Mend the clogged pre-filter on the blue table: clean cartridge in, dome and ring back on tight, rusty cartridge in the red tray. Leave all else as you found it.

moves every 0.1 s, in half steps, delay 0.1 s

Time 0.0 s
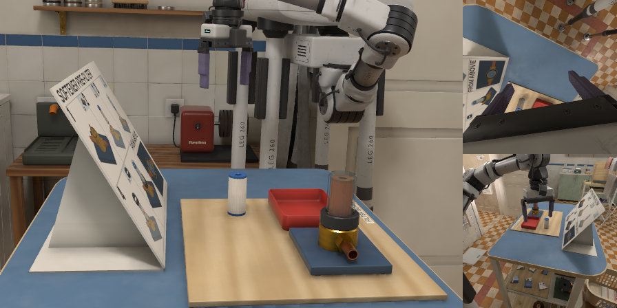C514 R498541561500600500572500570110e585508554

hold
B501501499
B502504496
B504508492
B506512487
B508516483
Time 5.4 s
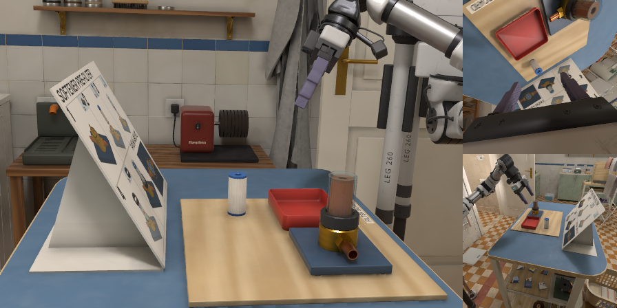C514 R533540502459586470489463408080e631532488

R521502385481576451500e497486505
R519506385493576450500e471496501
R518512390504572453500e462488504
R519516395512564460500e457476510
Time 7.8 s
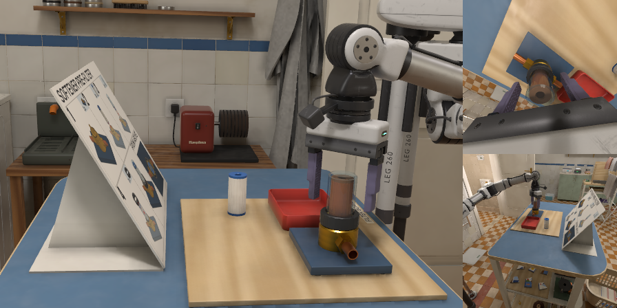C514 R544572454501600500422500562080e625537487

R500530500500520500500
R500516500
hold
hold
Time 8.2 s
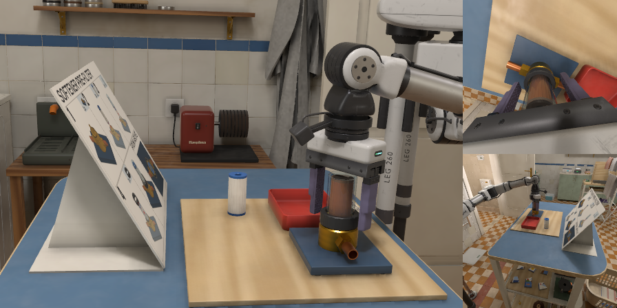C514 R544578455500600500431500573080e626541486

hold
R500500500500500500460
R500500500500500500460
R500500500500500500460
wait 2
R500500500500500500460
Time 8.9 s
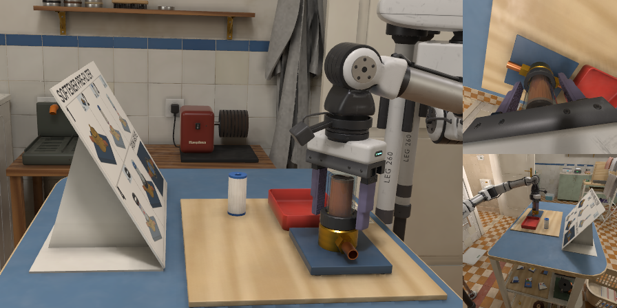C514 R544578455500600500431500573065e626542486

R500500500500500500490
R500500500500500500490
R500500500500474500490e502492501
R500500500500430500500
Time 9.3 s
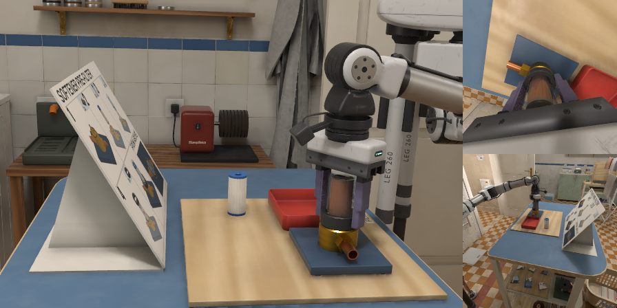C514 R544578455500600500430500571057e626542486

R500500500500398500500e507492502
R500500500500388500500
R500500500500386500500e502490501
R500500500502386499500
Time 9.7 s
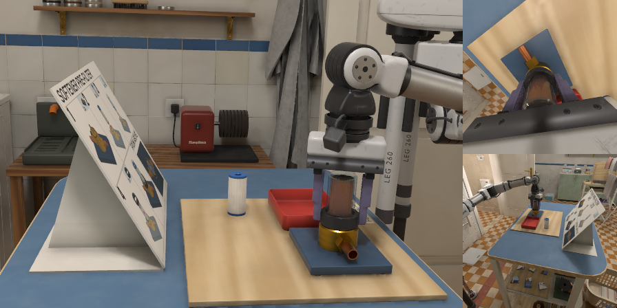C514 R544578455500600500400500507057e626540486

R500500500502386499500e501488502
R500500500502386499500
R500500500501386498500e499486504
R500500500501386498500
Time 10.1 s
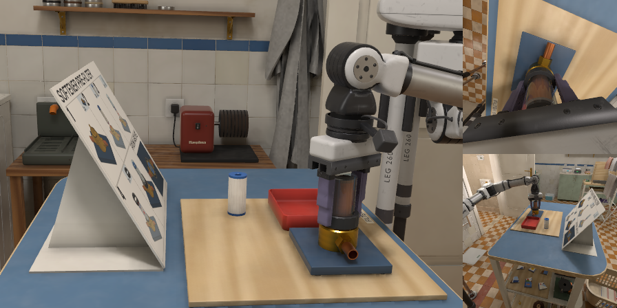C514 R544578455499600500428499431057e627538486

R500500500502386499500e494486502
R498500501504388499500
R498500501504386499500e495486503
R498500501504386499500
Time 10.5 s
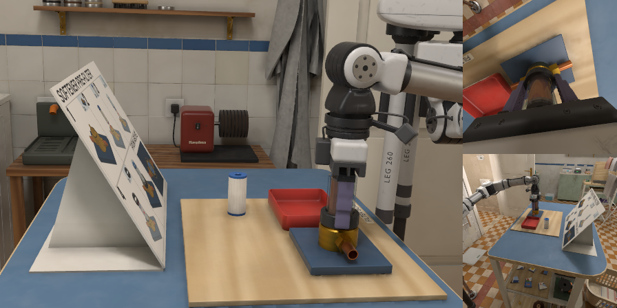C514 R544577454500600499502499400057e627535487

R498500501504386501500e499486504
R498500501502386501500
R498500501502386501500e499484504
R498500501502386501500
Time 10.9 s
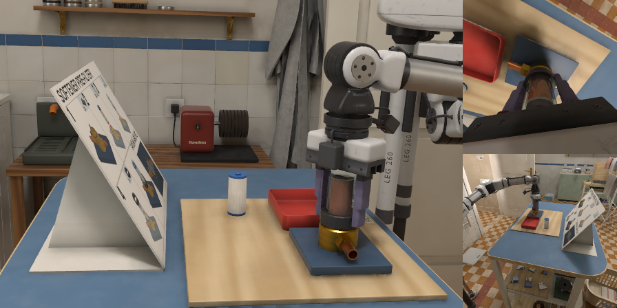C514 R544577454501600499576499435057e627532488

R498500501502386501500e502484506
R498500501502386501500
R498500501501386502500e502482506
R498500501501386502500
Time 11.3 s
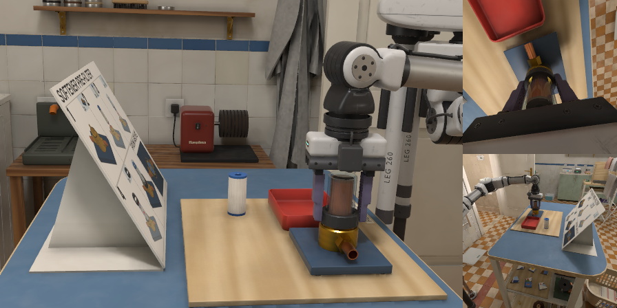C514 R544577454501600500599499513057e627529489

R498500501501386502500
R498500501501388502500
R498500501500388500500
R498500501500386500500
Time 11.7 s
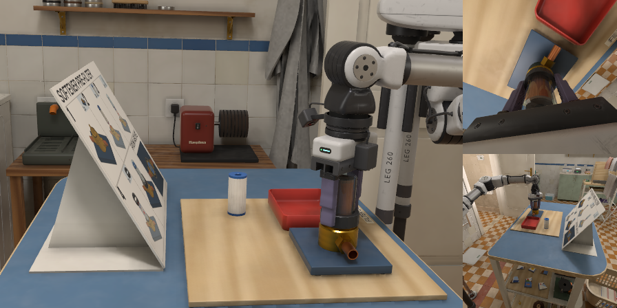C514 R544577454500600500558500582057e627526490

R498500501500410500500
R498500501500456500500
R498500501501488502500
hold
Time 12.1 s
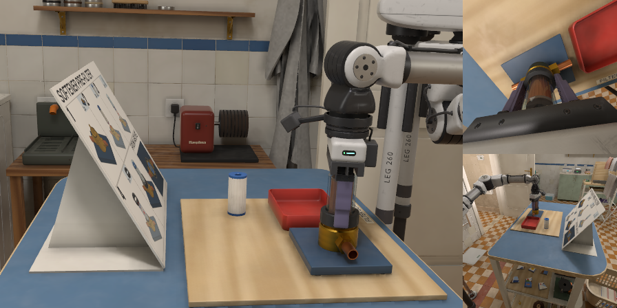C514 R544577454500600500510500599057e627524491

hold
R498500501500502500512
hold
hold
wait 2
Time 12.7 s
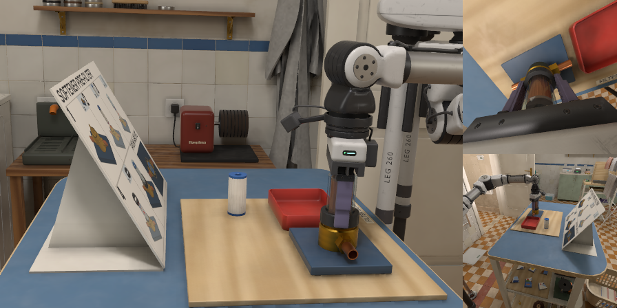C514 R544577455500600500510500599063e627524491

hold
R502500499500524500500
R502500499500568500500
R500500500500602500500e502518493
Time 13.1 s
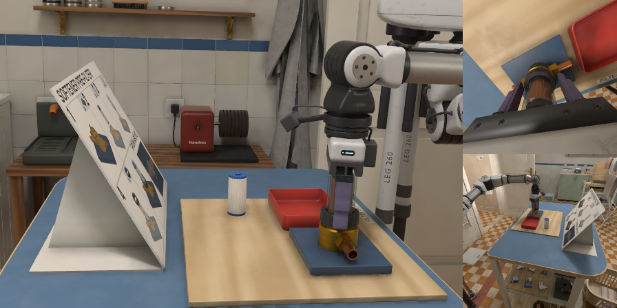C514 R544577455500600500512500599069e627525490

R502500499500612500500
R500500500498614501500e503516495
R502502499498614501500
R502500499500614500500e501516496
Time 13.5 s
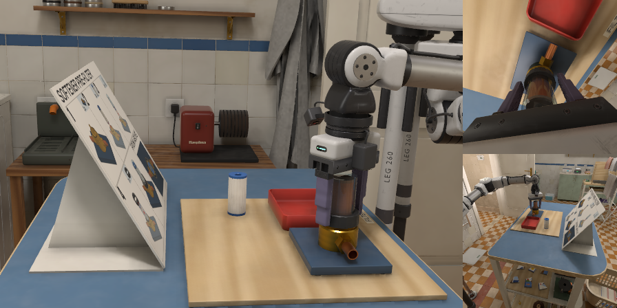C514 R544577455500600500581500558069e627529489

R500500500500614500500
R500500500500614500500e499514496
R500500500498614501500
R500500500498614501500e499512496
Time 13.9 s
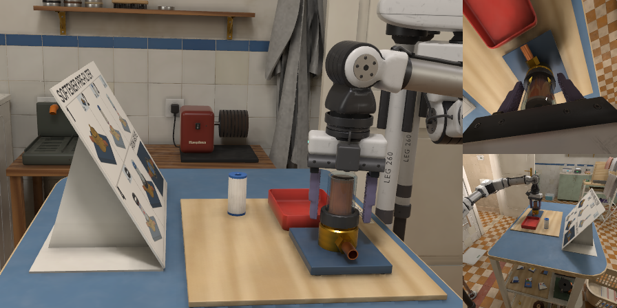C514 R544577455500600500598500479069e627533488

R500500500498614501500
R500500500500614500500e495510497
R500502500500612500500
R500500500498612501500e497510497
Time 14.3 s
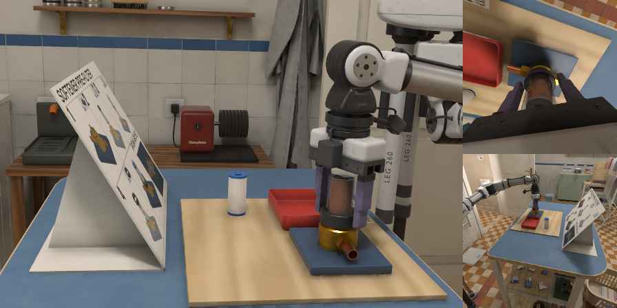C514 R544577455500600500559500419069e627535487

R500500500498614501500
R500500500498614501500e499508498
R500500500500614500500
R500498500500614500500e500506500
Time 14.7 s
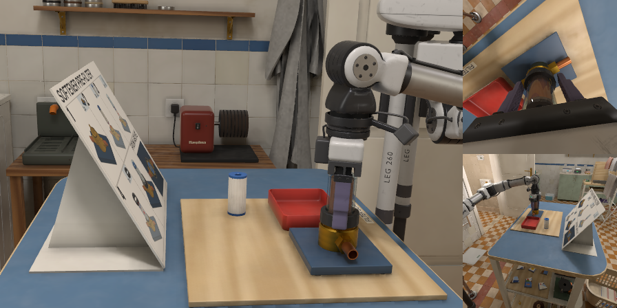C514 R544577455500600500480500402069e627538486

R500500500498614501500
R501500498498614501500e499506498
R499502498500614500500
R500500500501612502500e502506499
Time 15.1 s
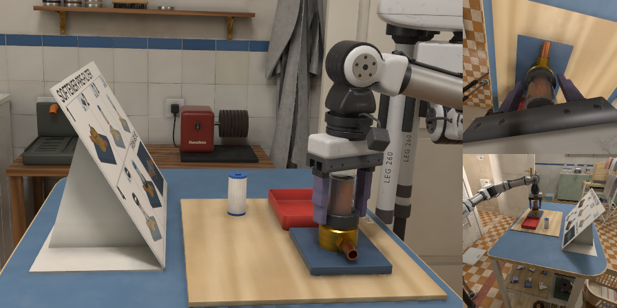C514 R545577454500600500409500459069e626540486

R500502500499612502500e507488502
R502500499498614501500e503480503
R500498500498614501500
R500500500500590500500
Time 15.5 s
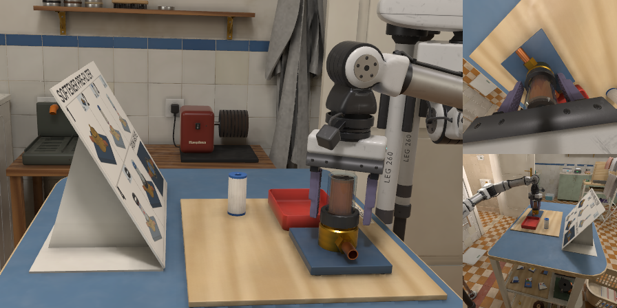C514 R545577454500600500408500539069e627538486

R500500500500544500500
R498500501500512500500
hold
hold
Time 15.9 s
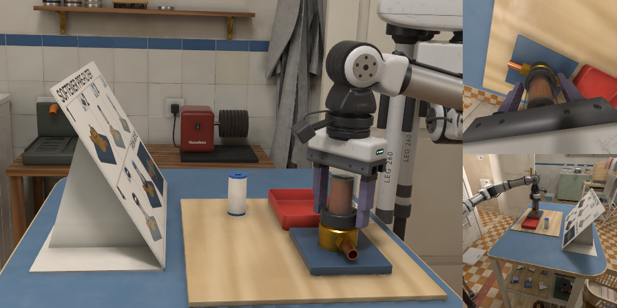C514 R544577454500600500431500573069e626540486

R500500500500498500460
R500500500500500500460e505492503
R500500500500500500460
hold
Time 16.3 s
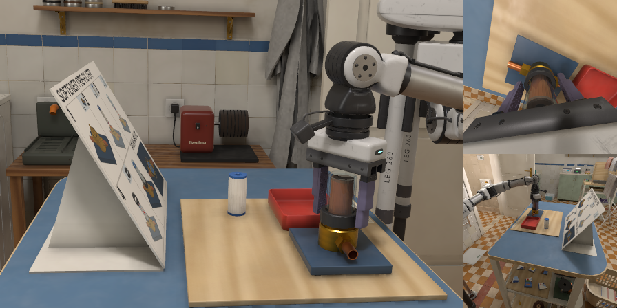C514 R544577454500600500431500573069e626539486

R500500500500500500460
R502500499500500500490
R502500499500474500490
R502500499500430500490
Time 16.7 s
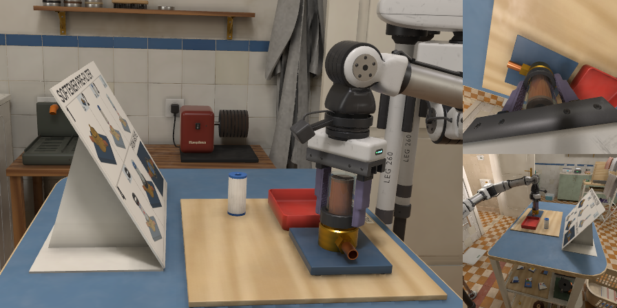C514 R544577455500600500431500573057e626539486

R502500499500398500500e502492501
R502500499502388499500
R500500500502386499500e503486503
R500500500502386499500
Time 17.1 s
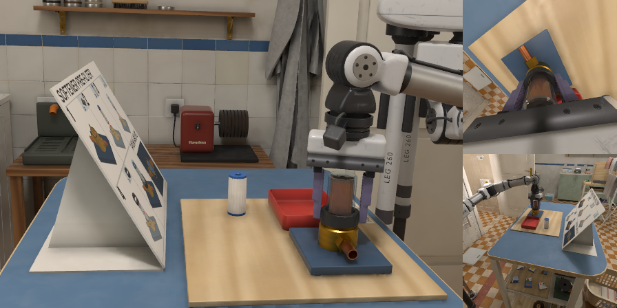C514 R544577455500600500400500508057e627538486

R500500500502386499500e503488503
R502500499502386499500
R502500499501386498500e499484504
R500500500501386498500
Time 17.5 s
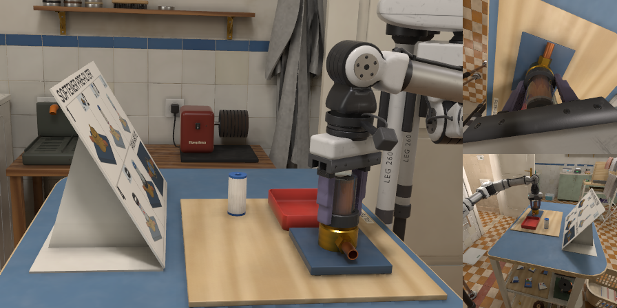C514 R544577454499600500428499431057e627535487

R500500500502386499500e499484504
R500500500504386499500
R500500500504386499500e497482505
R500500500504386499500
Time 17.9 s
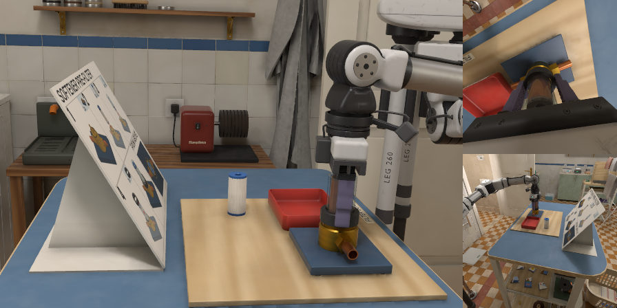C514 R544577454500600499492499400057e628532488

R500500500504386499500e498482507
R500500500504386501500
R500500500504386501500e500484506
R500500500502386501500
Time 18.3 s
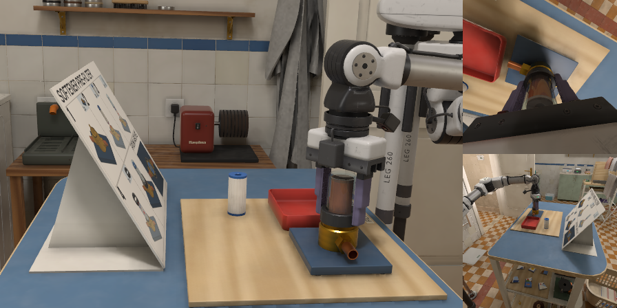C514 R544577454501600499569499427057e627528489

R500500500502386501500
R500500500502386501500e502502499
R500500500501386502500
R500500500501386502500
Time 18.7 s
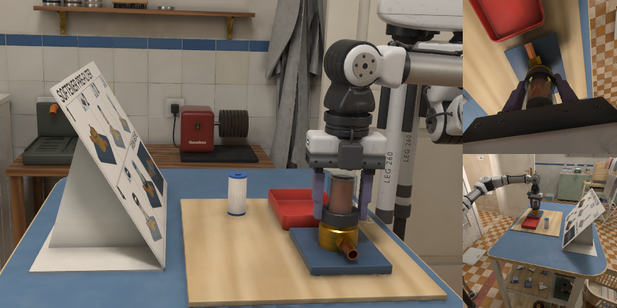C514 R544577454501600500599499512057e627526490

R500500500501386502500e503504497
R500500500500386500500
R500500500500386500500
R500500500500386500500e500482508
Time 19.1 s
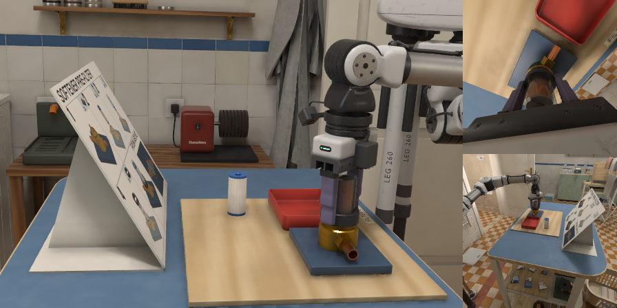C514 R544576454500600500566500575057e627526490

R500500500500412500500
R500500500500456500500
hold
hold
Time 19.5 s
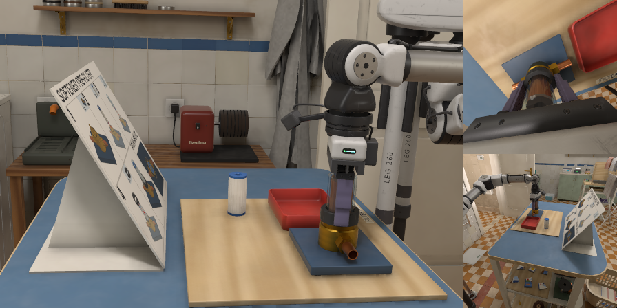C514 R544576454500600500511500599057e627524491

R500500500500500500512
hold
hold
hold
R500500500500508500500
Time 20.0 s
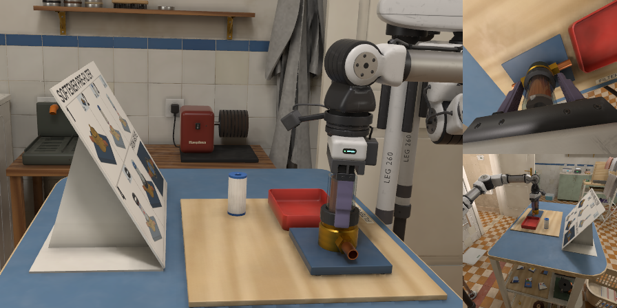C514 R544576454500600500510500599069e627524491

R500500500500546500500
R500500500501588502500e502514493
R500500500501610502500
R502500499498614501500e502516493
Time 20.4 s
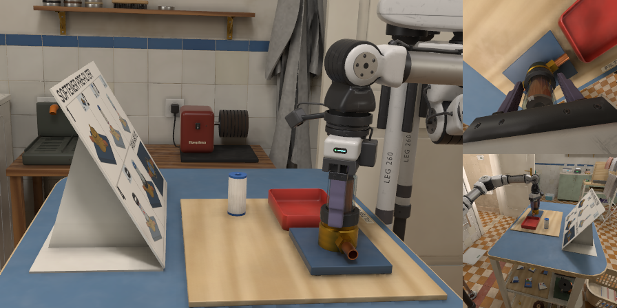C514 R544576454500600500542500591069e627526490

R500500500498614501500
R500500500500612500500e498518494
R500500500500612500500
R500500500498614501500e499512496
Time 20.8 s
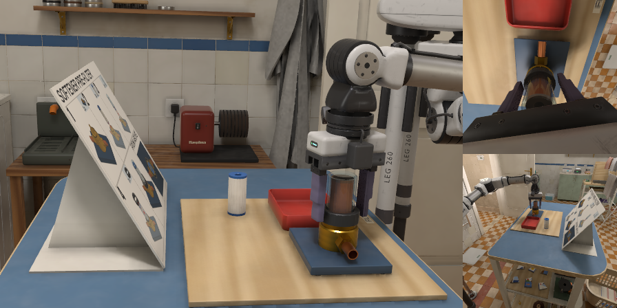C514 R544576455500600500595500530069e627530489

R500500500498614501500
R500500500498614501500e499512496
R500500500500614500500
R500500500500614500500e497512497
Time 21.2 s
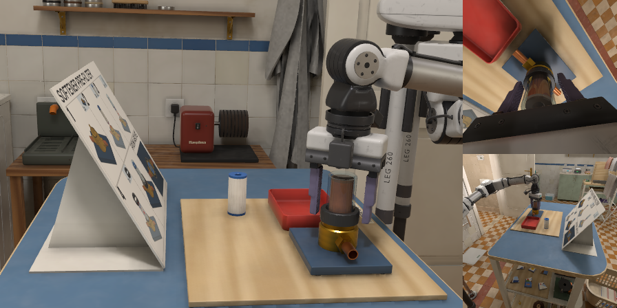C514 R544576454500600500587500450069e627533488

R500500500498614501500
R500500500498614501500e499510498
R500502500498614501500
R500500500498614501500e499510498
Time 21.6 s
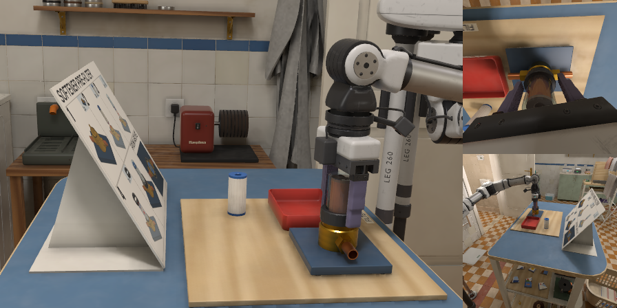C514 R544576454500600500521500402069e627536487

R500500500500612500500
R500500500500612500500e498508499
R500500500498614501500
R502500499498614501500e501508498
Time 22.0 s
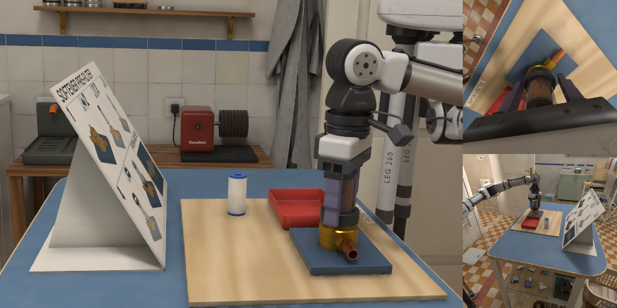C514 R544576454500600500451500413069e626538486

R502500499498614501500
R500500500500614500500e500504500
R498502501500614500500e499490502
R500500500500614500500e501484504
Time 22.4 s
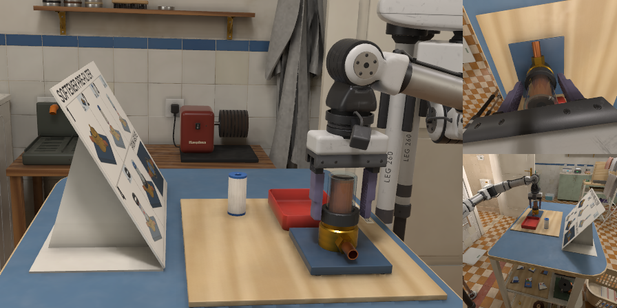C514 R545576455500600500401500489069e626540486

R500498500499614502500
R500500500499606502500e504504499
R500502500500566500500
R500500500500524500500
